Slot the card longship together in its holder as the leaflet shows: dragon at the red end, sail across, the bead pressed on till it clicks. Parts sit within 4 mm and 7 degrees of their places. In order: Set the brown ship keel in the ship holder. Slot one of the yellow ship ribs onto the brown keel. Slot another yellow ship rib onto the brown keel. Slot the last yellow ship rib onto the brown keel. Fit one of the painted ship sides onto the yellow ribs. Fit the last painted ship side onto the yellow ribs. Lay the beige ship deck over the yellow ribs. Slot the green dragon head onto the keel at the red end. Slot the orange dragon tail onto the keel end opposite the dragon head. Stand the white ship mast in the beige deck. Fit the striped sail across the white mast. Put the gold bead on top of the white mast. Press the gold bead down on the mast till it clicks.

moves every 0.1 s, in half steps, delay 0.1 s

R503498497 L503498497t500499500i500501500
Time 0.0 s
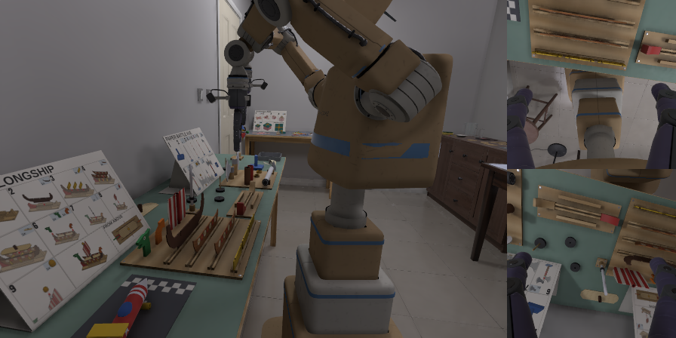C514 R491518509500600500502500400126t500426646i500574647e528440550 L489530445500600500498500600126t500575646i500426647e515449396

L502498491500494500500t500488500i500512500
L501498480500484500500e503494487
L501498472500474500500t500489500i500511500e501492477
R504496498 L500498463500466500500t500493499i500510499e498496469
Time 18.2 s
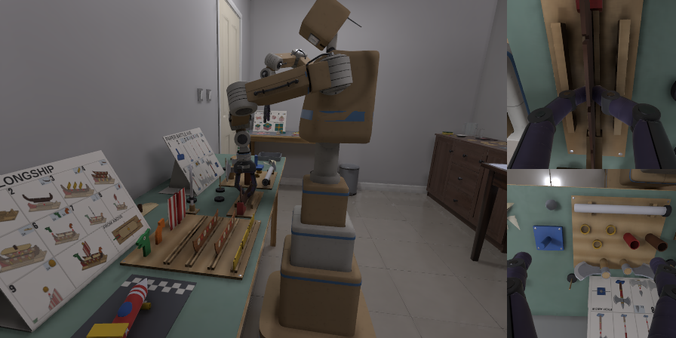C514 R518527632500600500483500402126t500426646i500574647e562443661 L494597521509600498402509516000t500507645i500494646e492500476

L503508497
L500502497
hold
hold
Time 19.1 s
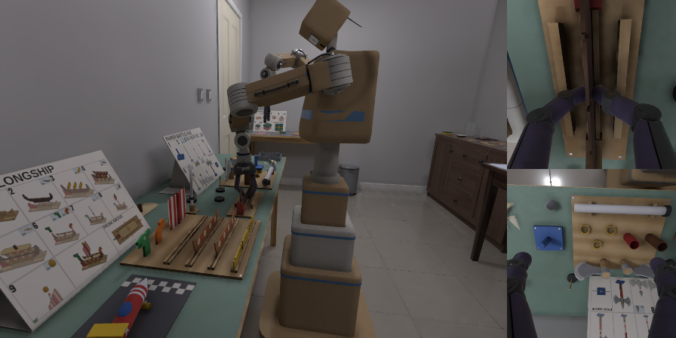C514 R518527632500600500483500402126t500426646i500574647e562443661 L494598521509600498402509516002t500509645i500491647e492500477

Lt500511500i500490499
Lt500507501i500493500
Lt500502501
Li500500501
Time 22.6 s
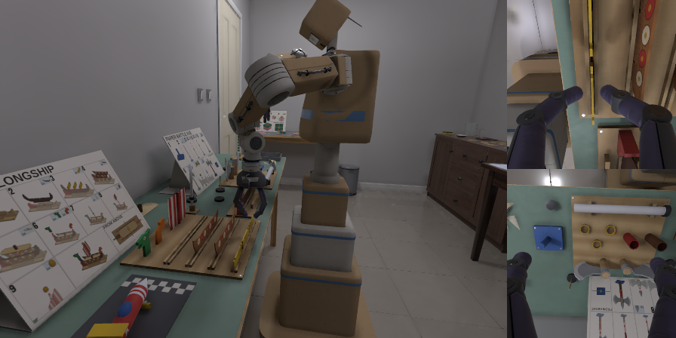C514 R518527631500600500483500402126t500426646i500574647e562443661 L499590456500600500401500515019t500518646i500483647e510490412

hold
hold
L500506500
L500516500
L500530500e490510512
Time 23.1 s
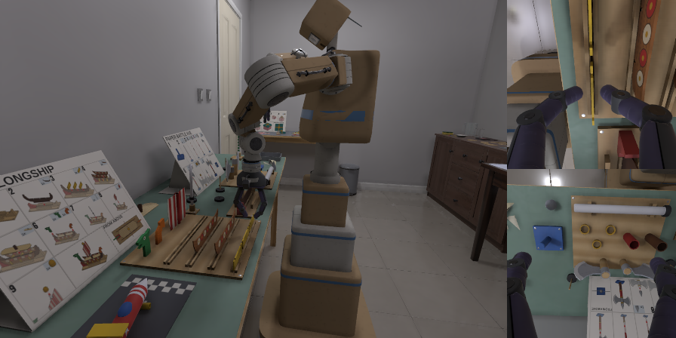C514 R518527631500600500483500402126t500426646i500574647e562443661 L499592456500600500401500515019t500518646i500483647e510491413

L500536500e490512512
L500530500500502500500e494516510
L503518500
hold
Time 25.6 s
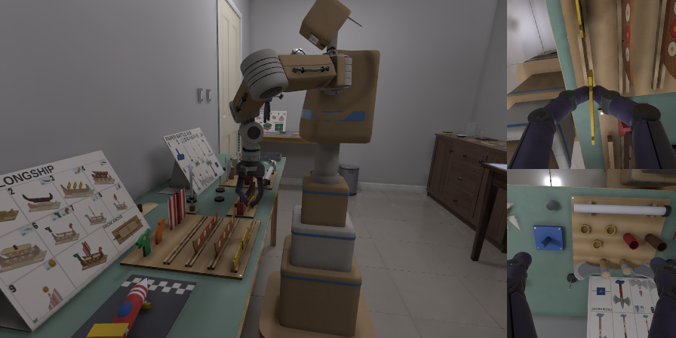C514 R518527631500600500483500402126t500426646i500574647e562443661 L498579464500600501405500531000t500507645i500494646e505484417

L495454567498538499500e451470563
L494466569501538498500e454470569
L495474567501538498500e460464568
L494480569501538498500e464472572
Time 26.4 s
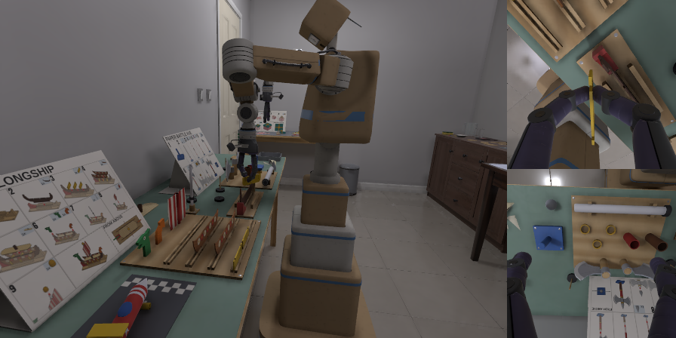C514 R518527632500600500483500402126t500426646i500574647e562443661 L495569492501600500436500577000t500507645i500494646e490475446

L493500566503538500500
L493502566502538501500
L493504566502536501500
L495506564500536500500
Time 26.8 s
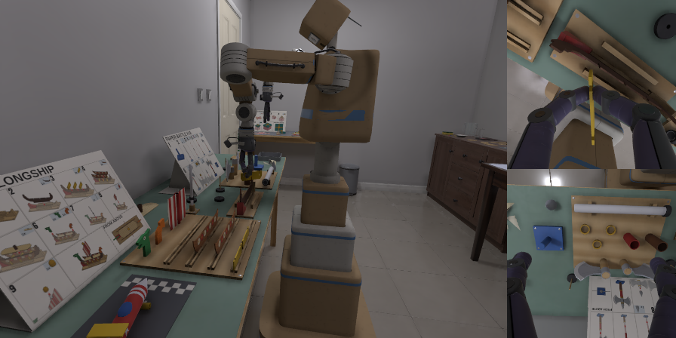C514 R518527632500600500483500402126t500426646i500574647e562443661 L494570507501600501459500591000t500507645i500494646e488475460

L493510566502538501500
L493512566502540501500
L493516563502538501500
L493520566502538501500
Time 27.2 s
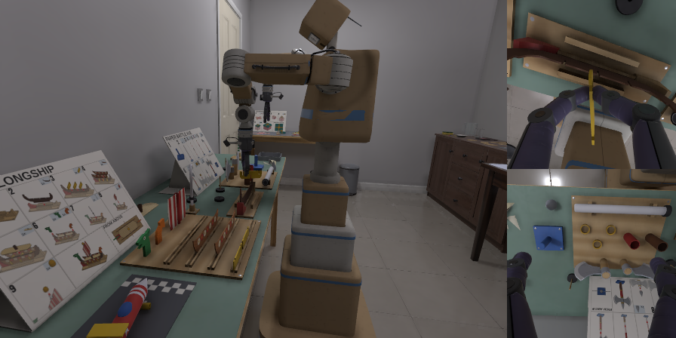C514 R518527632500600500483500402126t500426646i500574647e562443661 L493573521502600500486500599000t500507645i500494646e489477474

L495526564503538500500
L494532559503534500500
L495538551502530501500
L497534534502520501500
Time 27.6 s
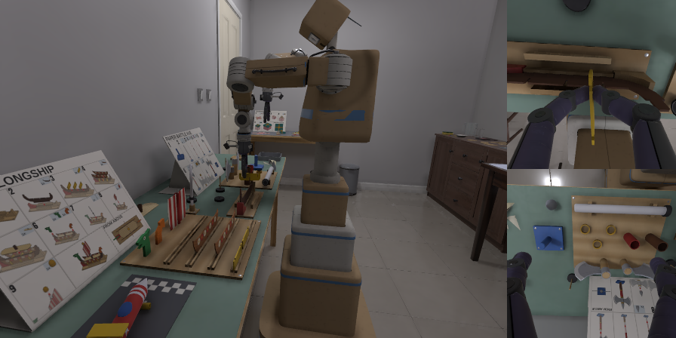C514 R518527632500600500483500402126t500426646i500574647e562443661 L491580534502600501512499599000t500507645i500494646e492482488

L499524513502510501500
L502512501
hold
hold
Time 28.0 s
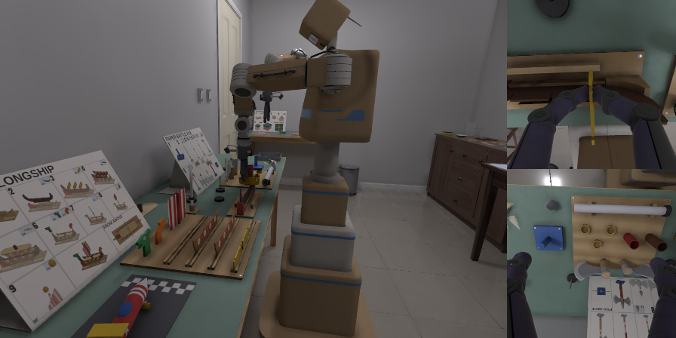C514 R518527632500600500483500401126t500426646i500574647e562443661 L491584536502600501516499599000t500507645i500494646e493485490

hold
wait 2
L501498496
hold
hold
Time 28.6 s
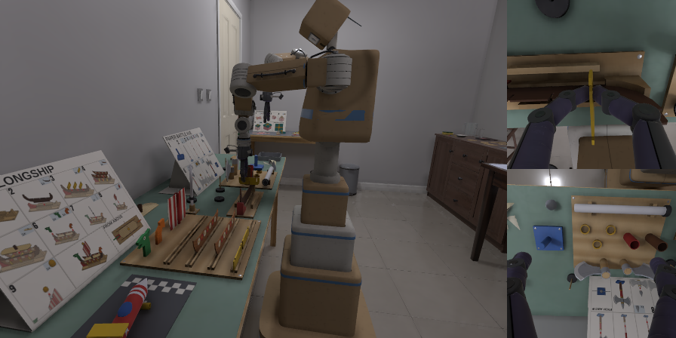C514 R518527632500600500483500402126t500426646i500574647e562443661 L491584536502600501516499599000t500507645i500494646e493485490

hold
L504498498499500502500
L506502500497500503500
L507506501498500506500
L506508500
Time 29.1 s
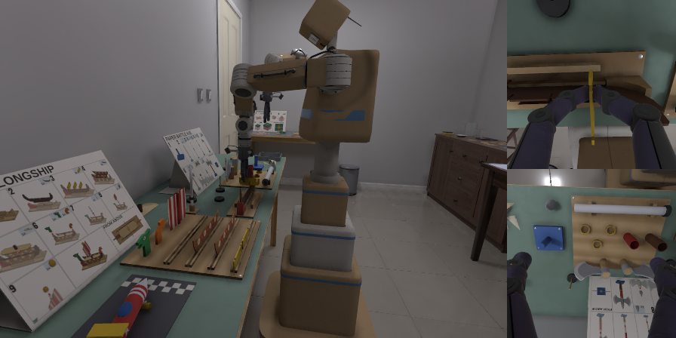C514 R518527632500600500483500402126t500426646i500574647e562443661 L492585536500600500516500599000t500507645i500494646e493485491

L504508498
L500508497
L500508497
L503508497
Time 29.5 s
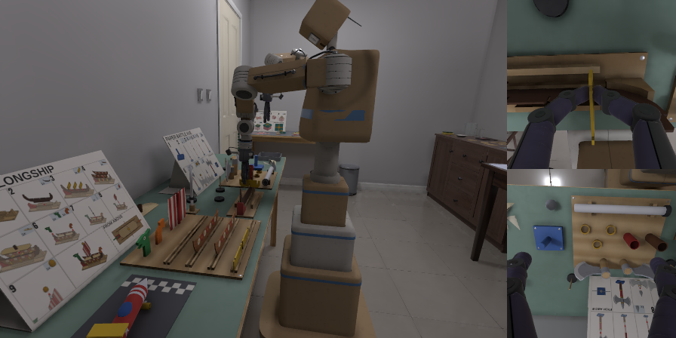C514 R518527632500600500483500402126t500426646i500574647e562443661 L492587536499600499516501599000t500507645i500494646e494487492

L503508497
L501508498
L501510498
L501510498
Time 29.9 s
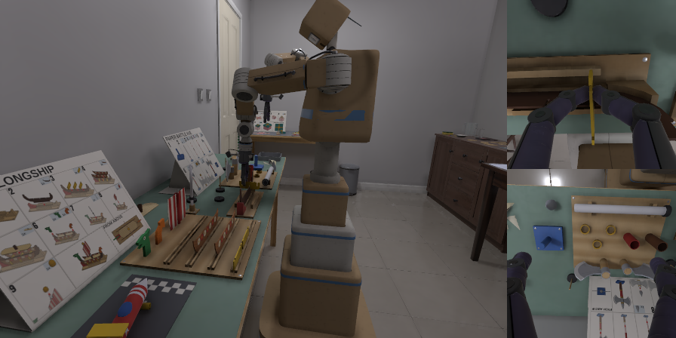C514 R518527632500600500483500402126t500426646i500574647e562443661 L492590536499600499516501599000t500507645i500494646e494488492

L501508498
L503508497
L503508497
L503508497
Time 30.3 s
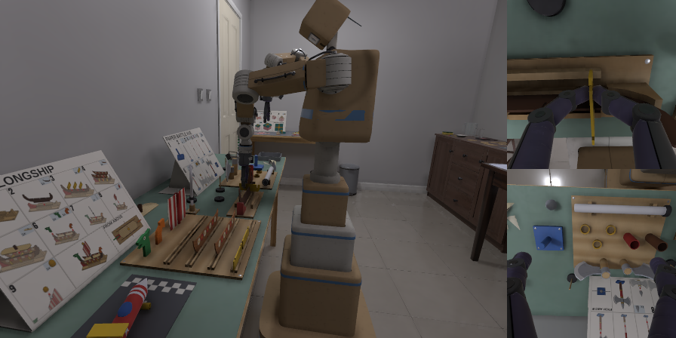C514 R518527632500600500483500402126t500426646i500574647e562443661 L492592536499600500516501599000t500507645i500494646e495490493

L503508497
L501508498
L501506498
hold
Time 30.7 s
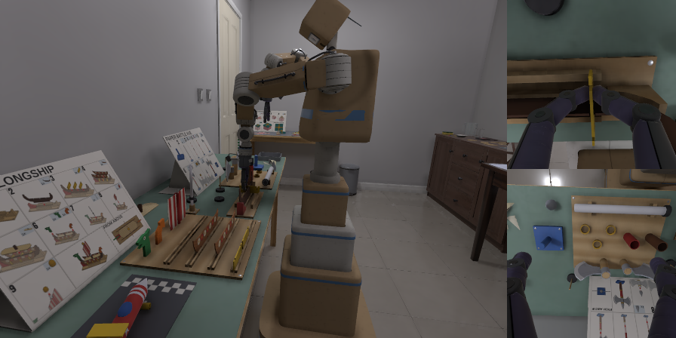C514 R518527632500600500483500402126t500426646i500574647e562443661 L492594536499600499516501599000t500507645i500494646e495491493

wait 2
Lt500490495i500516492
Lt500499500i500501500
Lt500502500i500498500
Lt500504500i500496500
Lt500508500i500492500
Lt500510500i500491500
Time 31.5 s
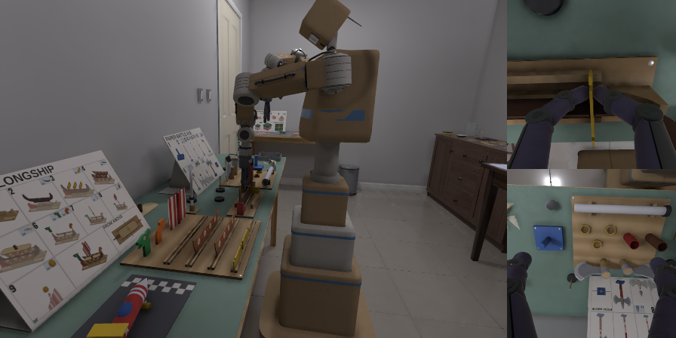C514 R518527632500600500483500402126t500426646i500574647e562443661 L492594536499600500516501599006t500512645i500490646e495492493

Lt500506500i500494500
Lt500502500
hold
hold
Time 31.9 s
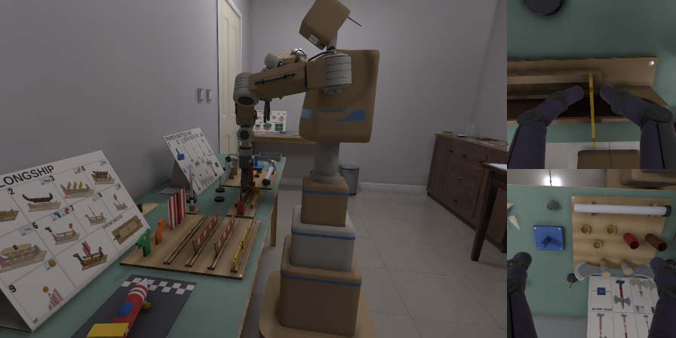C514 R518527632500600500483500402126t500426646i500574647e562443661 L492594536499600500516501599017t500517646i500484647e495492493

hold
L503484497t500501500i500499500
L501464496
L499438492500498500500
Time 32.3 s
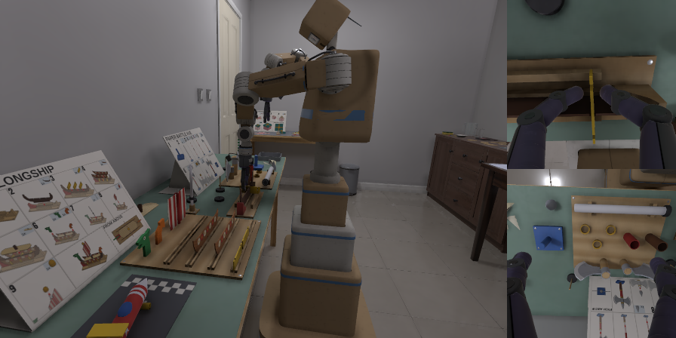C514 R518527632500600500483500402126t500426646i500574647e562443661 L492591536499600500516500599018t500518646i500483647e494489492

L497420479498492499500
L490414457500482500500
L484418433501474498500
L483438416501466498500
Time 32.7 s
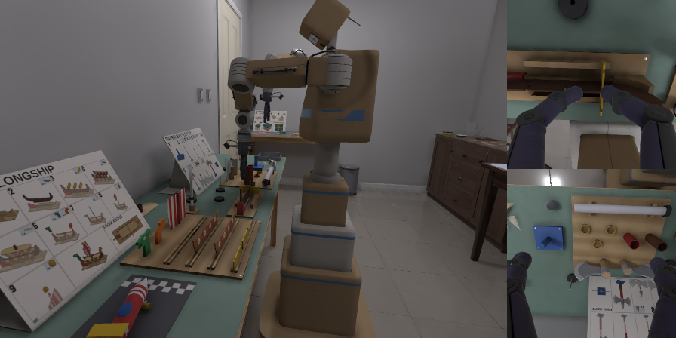C514 R518527632500600500483499401126t500426646i500574647e562443661 L489575528499600500505500600019t500518646i500483647e490478482

L482458408498462499500
L483474403498460499500
L487486404498460499500
L492496406500462500500
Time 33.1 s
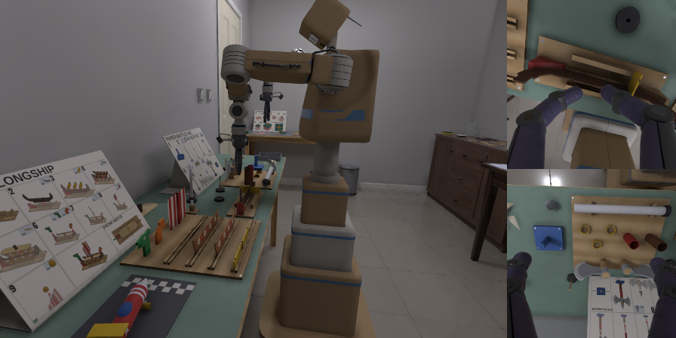C514 R518527632500600500483500402126t500426646i500574647e562443661 L485569510500600500477500597019t500518646i500483647e488474462

L493502404500462500500
L497508405500460500500
L500512405498460499500
L503514408500462500500
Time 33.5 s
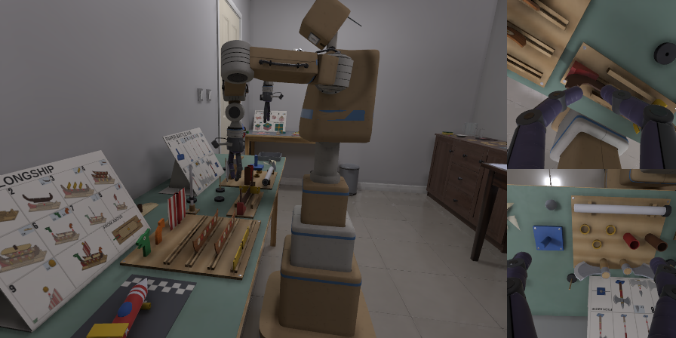C514 R518527632500600500483500402126t500426646i500574647e562443661 L483570490500600500450500587019t500518646i500483647e491476443

L506518405500460500500
L509520404500460500500
L513522405498462499500
L516524408500462500500
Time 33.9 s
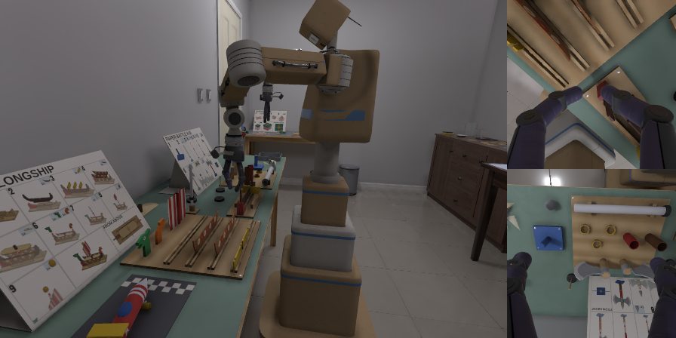C514 R518527631500600500483500402126t500426646i500574647e562443661 L484575471500600500428500570019t500518646i500483647e498479426

L519526408500460500500
L522528408500460500500
L525528410500462500500
L528530410499462502500
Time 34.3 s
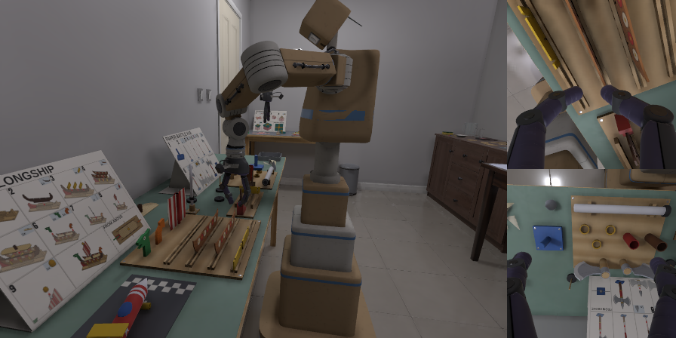C514 R518527631500600500483500402126t500426646i500574647e562443661 L488581451500600501411500546019t500518646i500483647e510483411

L531532413499462502500
L531530418500464500500
L529526430500470500500
L522518450500478500500
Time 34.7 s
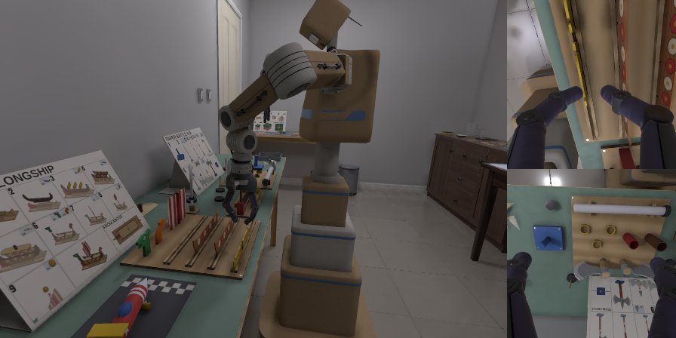C514 R518527631500600500483500402126t500426646i500574647e562443661 L494588434500600500403500522019t500518646i500483647e522485402

L515510471499486502500
L508504488
hold
L502496501500500500500
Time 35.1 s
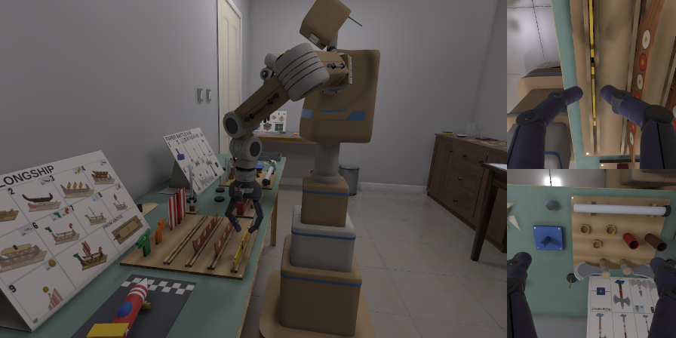C514 R518527631500600500483500402126t500426646i500574647e562443661 L495590430500600500401500516019t500518646i500483647e526486400

hold
L502498501
L500506503
L500516503
L499528504e478510513
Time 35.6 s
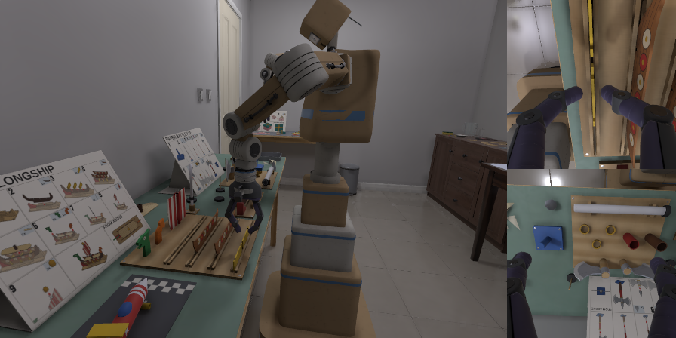C514 R518527631500600500483500401126t500426646i500574647e562443661 L495591430500600500401500516019t500518646i500483647e525486401

L499534504e471508518
L500528503500500500500e481512513
L502516501e492510506
L503508500e493504505
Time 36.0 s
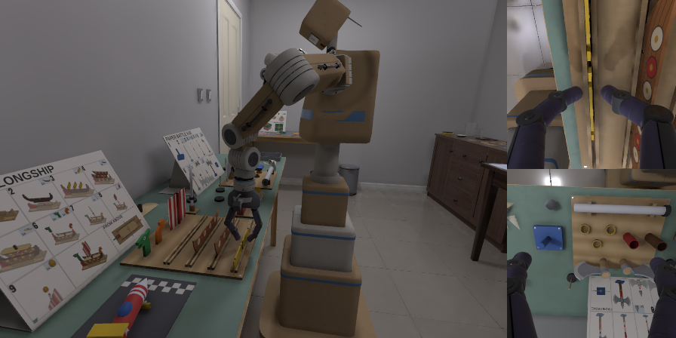C514 R518527631500600500483500402126t500426646i500574647e562443661 L495598431500600500401500516019t500518646i500483647e521488403

L502500501e495500503
hold
Lt500496500i500505500
hold
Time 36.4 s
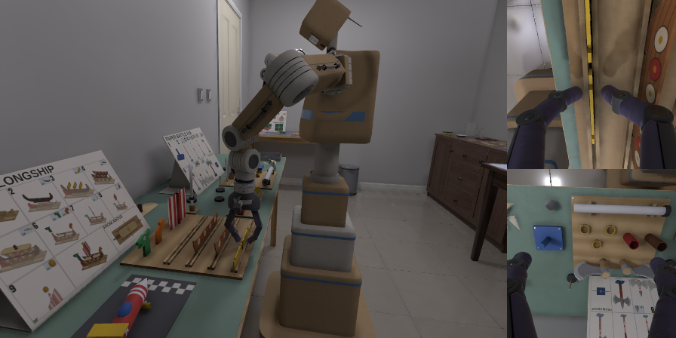C514 R518527631500600500483500402126t500426646i500574647e562443661 L495598431500600500401500516018t500518646i500483647e521488403

Lt500496500i500505500
Lt500496500i500505500
Lt500496500i500505500
Lt500496500i500505500
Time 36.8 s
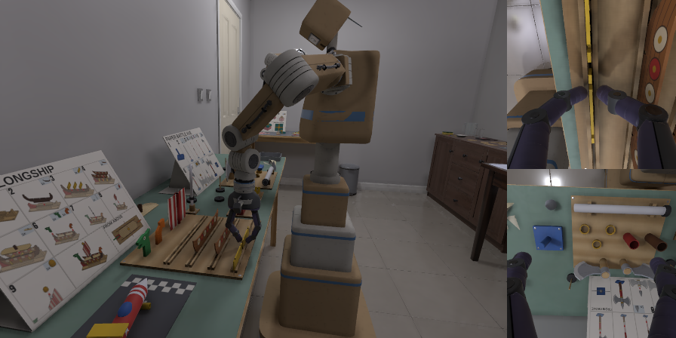C514 R518527631500600500483500402126t500426646i500574647e562443661 L495598431500600500401500516006t500512646i500489647e521488403

Lt500496501i500505500
Lt500496501i500505500
Lt500499500i500501500
Lt500493496i500512494
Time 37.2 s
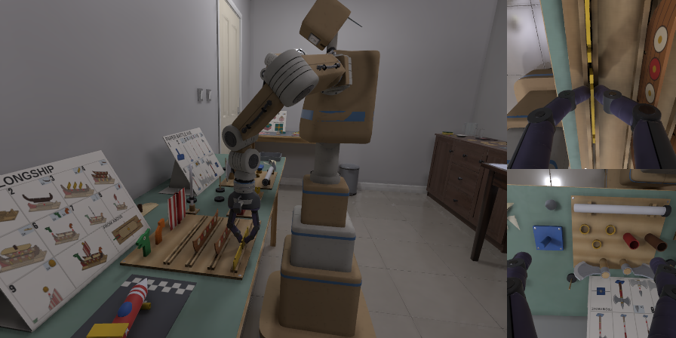C514 R518527631500600500483500402126t500426646i500574647e562443661 L495598431500600500401500516000t500509647i500492648e521488403

Lt500485491i500523486
Lt500480488i500530480
Li500529482
hold
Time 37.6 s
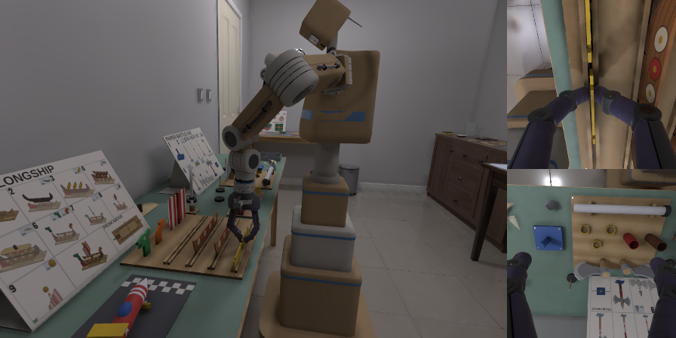C514 R518527631500600500483500402126t500426646i500574647e562443661 L495598431500600500401500516000t500507645i500494646e521488403

hold
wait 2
L500496503
hold
L500496503
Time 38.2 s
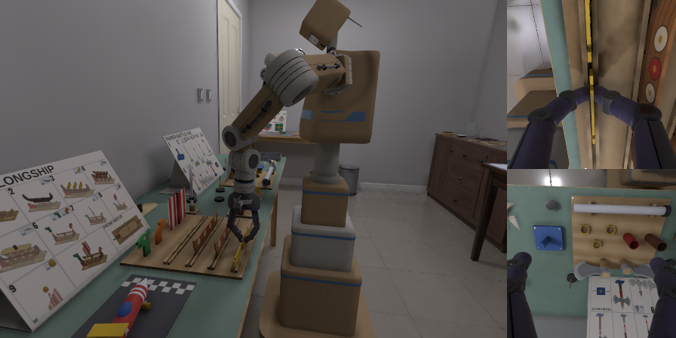C514 R518527631500600500483500402126t500426646i500574647e562443661 L495598431500600500401500516000t500507645i500494646e521488403

hold
hold
L502482501
L500466506500502500500
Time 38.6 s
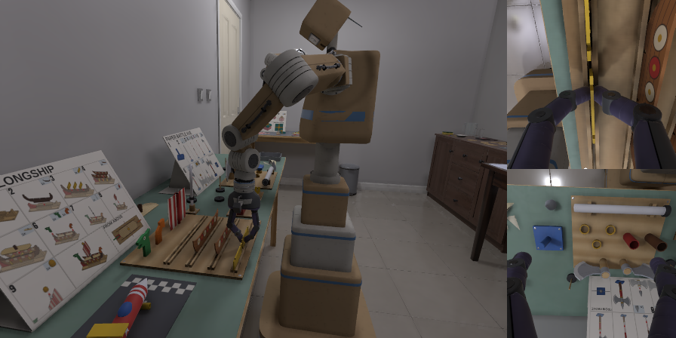C514 R518527631500600500483500402126t500426646i500574647e562443661 L495597431500600500401500516000t500507645i500494646e521488403

L499442520500508500500
L500426537500518500500
L498424557498528499500
L498432570498534499500
